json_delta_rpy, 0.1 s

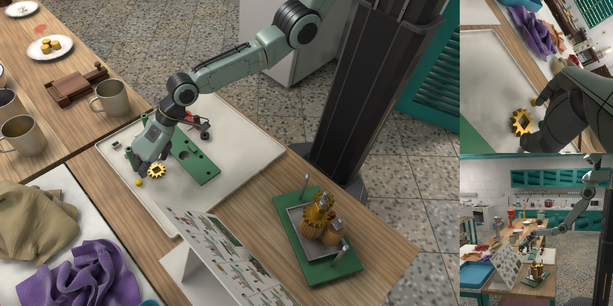R 748 -95 52, 8 -24 -97, 95 30 0, 39, tips 20 16 148, 19 96 150, 8 53 89, -13 49 80. Base. Camera 885 490 823, -36 -50 -79, -81 58 0

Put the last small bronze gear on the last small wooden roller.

{}
